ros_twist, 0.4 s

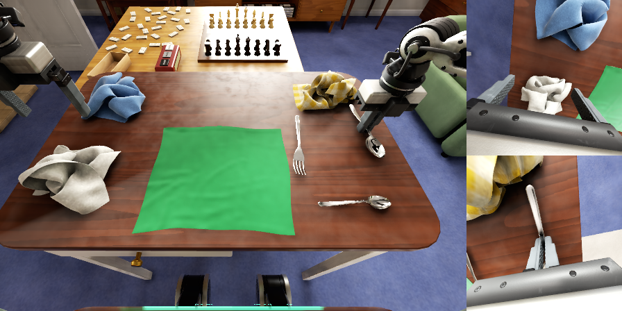R 477 -327 815, 0 0 -100, 0 -100 0, 6. L 431 356 915, 0 0 -100, 0 -100 0, 110. Base. Head 0 54. Camera 113 0 1203, 58 0 -81, 0 -100 0

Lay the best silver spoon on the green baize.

right_twist: {linear: {x: -0.009, y: 0.030, z: 0.097}, angular: {x: 0.00, y: 0.00, z: 0.13}}
right_gripper: {position: 0.000}
left_twist: {linear: {x: 0.000, y: 0.000, z: 0.000}, angular: {x: 0.00, y: 0.00, z: 0.00}}
left_gripper: {position: 0.110}
cmd_vel: {linear: {x: 0.000, y: 0.000}, angular: {z: 0.000}}
head: {pan: 0.00, tilt: 0.00}
